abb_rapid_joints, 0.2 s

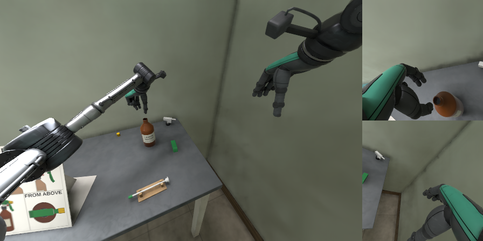R joints -8 130 34 119 105 -60 52, 442 -211 1255, 0 0 -100, 100 0 0, 96, tips 15 -12 123, 21 106 124, 4 106 125, -13 107 122, -28 104 102. L joints 77 26 -57 68 27 -102 77, 643 246 1098, 1 1 -100, -60 -80 -1, 46, tips 15 -16 124, 23 -77 125, 6 -77 125, -9 -41 66, -21 -39 60. Torso joints 339. Base. Camera 107 6 1414, 82 6 -58, 7 -100 0
T_ROB_R: MoveAbsJ [-8.4,129.9,33.6,118.9,104.6,-60.1,51.8], vmax, fine, tool0;
T_ROB_R: g_MoveTo 96.0;
T_ROB_R: Set_thumb [14.9,-12.0,123.1];
T_ROB_R: Set_index [21.1,105.6,124.2];
T_ROB_R: Set_middle [4.0,106.3,125.3];
T_ROB_R: Set_ring [-12.5,106.7,121.6];
T_ROB_R: Set_little [-28.1,104.4,102.2];
T_ROB_L: MoveAbsJ [76.6,25.8,-56.9,68.1,27.5,-102.2,77.2], vmax, fine, tool0;
T_ROB_L: g_MoveTo 46.2;
T_ROB_L: Set_thumb [14.9,-15.9,124.5];
T_ROB_L: Set_index [23.4,-77.3,125.3];
T_ROB_L: Set_middle [6.2,-76.9,125.3];
T_ROB_L: Set_ring [-9.5,-40.6,66.1];
T_ROB_L: Set_little [-21.0,-39.1,59.8];
Set_torso [339.3];
Set_base [0.0,0.0,0.0];

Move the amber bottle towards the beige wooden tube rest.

T_ROB_R: MoveAbsJ [-8.3,130.0,33.6,118.9,104.5,-60.1,51.8], vmax, fine, tool0;
T_ROB_L: MoveAbsJ [75.8,24.8,-56.8,68.2,27.1,-104.0,79.7], vmax, fine, tool0;
T_ROB_L: g_MoveTo 45.8;
T_ROB_L: Set_thumb [15.0,-16.0,124.5];
T_ROB_L: Set_index [23.8,-76.7,125.1];
T_ROB_L: Set_middle [6.6,-76.9,125.1];
T_ROB_L: Set_ring [-9.5,-40.2,65.4];
T_ROB_L: Set_little [-21.2,-39.1,59.5];
Set_base [0.1,-0.1,0.0];
